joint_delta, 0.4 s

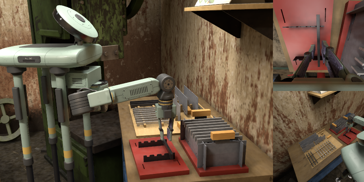R joints 85 105 -76 110 -71 98 -82, 622 -200 96, 0 1 -100, 94 34 0, 20. Torso joints 612. Base. Camera 775 -1408 630, -22 94 -26, 98 22 -3

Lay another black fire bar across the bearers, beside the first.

R484555547582577480729504 B500500500
